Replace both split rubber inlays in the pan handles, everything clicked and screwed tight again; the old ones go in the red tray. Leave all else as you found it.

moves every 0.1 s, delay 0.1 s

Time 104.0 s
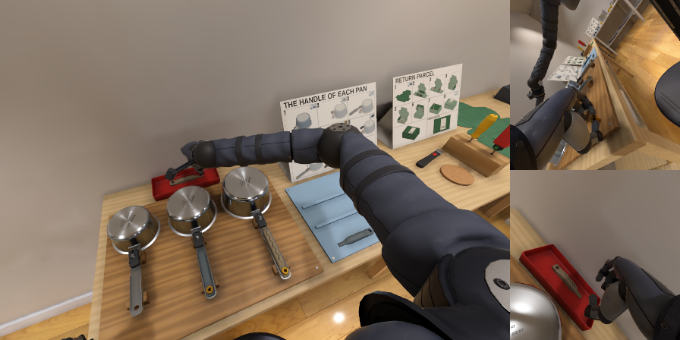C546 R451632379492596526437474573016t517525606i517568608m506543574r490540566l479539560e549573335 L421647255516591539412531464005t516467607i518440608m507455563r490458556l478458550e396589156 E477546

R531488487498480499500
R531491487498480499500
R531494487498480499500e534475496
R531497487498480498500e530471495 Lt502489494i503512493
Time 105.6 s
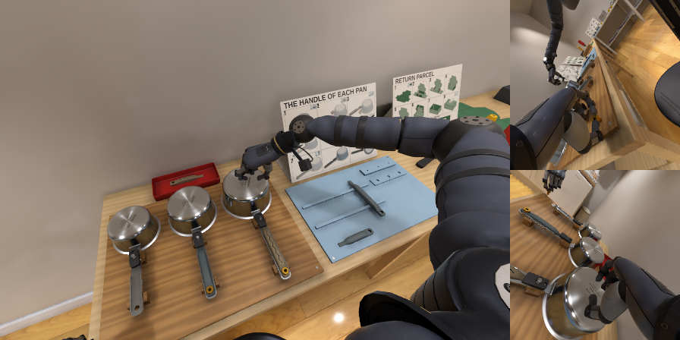C546 R501626357481598506404483477016t517525606i517568608m506543574r490540566l479539560e597563323 L422647255516591539412531464005t517467607i521441608m507455563r490458556l478458550e396589156 E477546

R530503488500481498500 Lt503488494
R530504487500481498500e506498496
R530506487500481498500
R530506488501481498500
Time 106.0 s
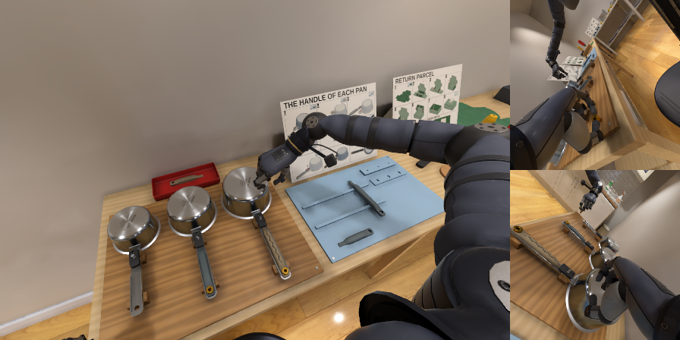C546 R513627351483598501414485452016t517525606i517568608m506543574r490540566l479539560e601563320 L421647255516591539412531464005t518467607i521441608m507455563r490458556l478458550e396589156 E477546

R530507488501481498500
R530508487501481498500
R530509487501481499500
R530509487501481499500
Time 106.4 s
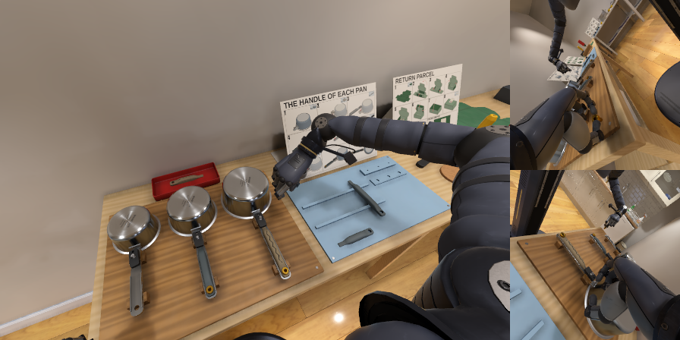C546 R526630346485599498430488429016t517525606i517568608m506543574r490540566l479539560e604563317 L421647255516591539412531464005t518468607i521441608m507455563r490458556l478458550e396589156 E477546

R530509487501481498500
R530509487501481498500
R530508487502481499500
R529508487502481499500
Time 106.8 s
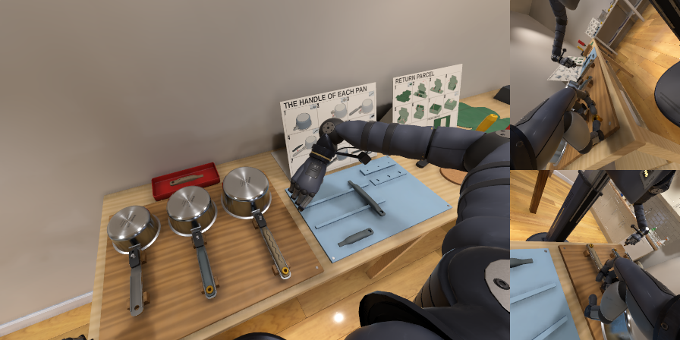C546 R539634340487599496453490412016t517525606i517568608m506543574r490540566l479539560e607564315 L421647255516591539412531464005t518468607i521441608m507455563r490458556l478458550e396589156 E477546

R529508487501481499500e506495495
R529509487501481499500
R529508488501481499500
R530508487501481498500 Lt503488494
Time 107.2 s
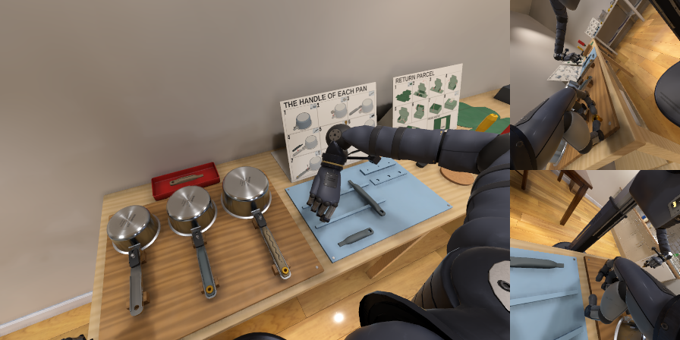C546 R552637335488599495479493402016t517525606i517568608m506543574r490540566l479539560e611562312 L421647255516591539412531464005t518468607i521441608m507455563r490458556l478458550e396589156 E477546

R530508487502481498500
R530508487502481499500
R529508487501481499500
R529508487501482499500
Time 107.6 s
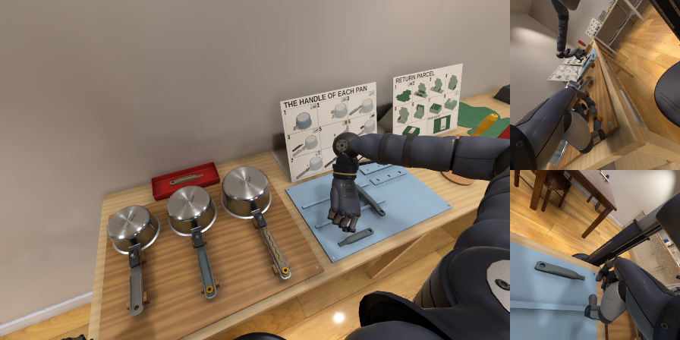C546 R565640329491599495507496400016t517525606i517568608m506543574r490540566l479539560e614562307 L421647255516591539412531464005t520468607i521441608m507455563r490458556l478458550e396589156 E477546

R528508487501482499500
R524508489501484499500
R517509492501489499500
R510508495501494499500
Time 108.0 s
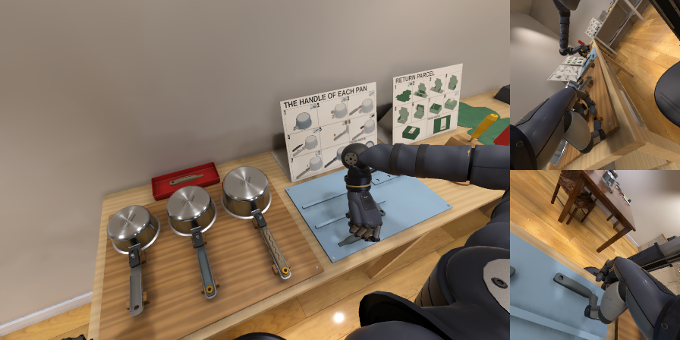C546 R576644324493600495533497406016t517525606i517568608m506543574r490540566l479539560e618561302 L421647255516591539412531464005t521468607i521441608m507455563r490458556l478458550e396589156 E477546

hold
hold
hold
hold
hold
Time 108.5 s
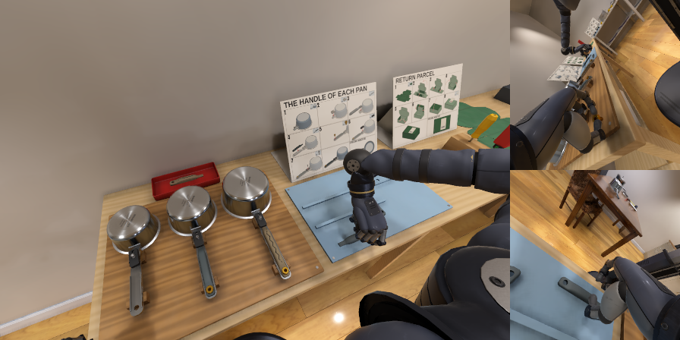C546 R579646323495600495538498407016t517525606i517568608m506543574r490540566l479539560e619561301 L421647255516591539412531464005t521468607i521441608m507455563r490458556l478458550e396589156 E477546

R501507504
R503513507
R503516507499500500500
R502515504
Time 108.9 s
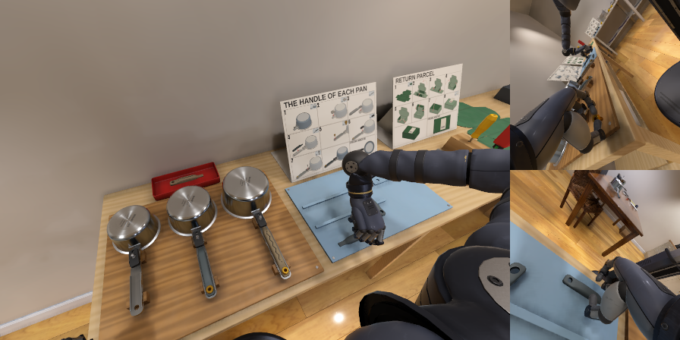C546 R580649324495600495538497407016t517525606i517568608m506543574r490540566l479539560e618562303 L422647255516591539412531464005t521468607i521441608m507455563r490458556l478458550e396589156 E477546

R501513502
R501510500
R500506500
hold
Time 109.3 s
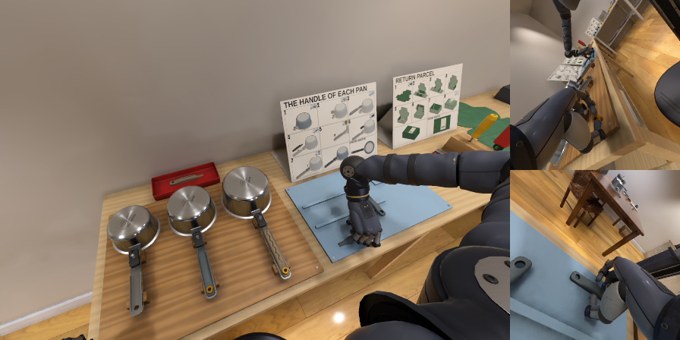C546 R580655325494600494538497407016t517525606i517568608m506543574r490540566l479539560e616564305 L421647255516591539412531464005t521468607i521441608m507455563r490458556l478458550e396589156 E477546

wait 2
R500500500t501505500i501495500
R500501500
Ri501495500
Rt500502500i500495500
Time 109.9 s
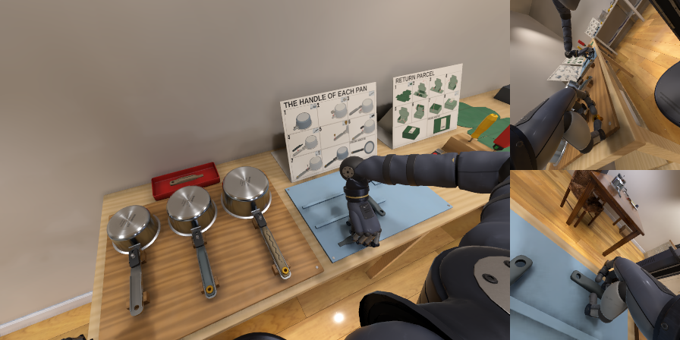C546 R580655325494600495538497407011t517528607i518565608m506543574r490540566l479539560e616565305 L421647255516591539412531464005t521468607i521441608m507455563r490458556l478458550e396589156 E477546

Ri500495500
Rt500502500i500501500
Rt500500499i500499499
Rt500503498i501496498m500500498r500500498l500501498
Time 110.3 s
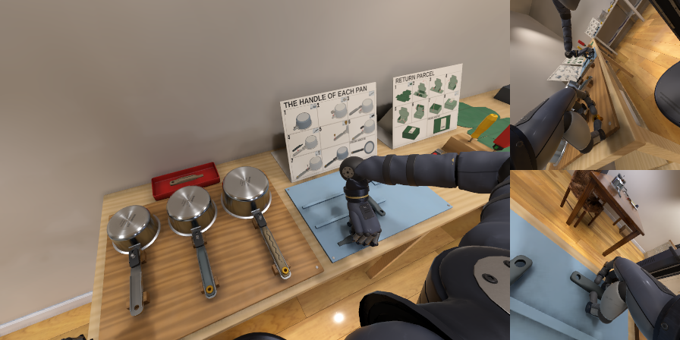C546 R580655325494600495538497407007t518531607i518562608m507543574r490540566l479539560e616565305 L421647255516591539412531464005t521468607i521441608m507455563r490458556l478458550e396589156 E477546

Rt501507496i502491496m500500497r500500497l501500497
Rt501508497i502491496m500500497
Ri501491496m500500497r500500497l501500497
Rt500508496i501491496m500500497r500500497
Rt500509496m500500497r500500497l500500498
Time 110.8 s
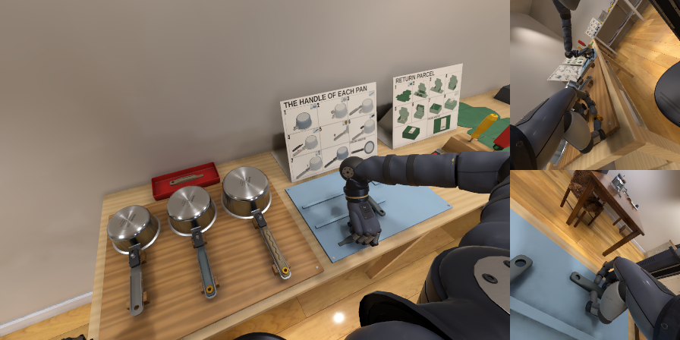C546 R580655325494600494538497407006t518531606i519560607m507543571r490540563l479539557e616565305 L421647255516591539412531464005t521468607i521441608m507455563r490458556l478458550e396589156 E477546

R500497500m500500497r500500497l500500498
R500494500
R500486500m500500497r500501497l500501498
R498479499
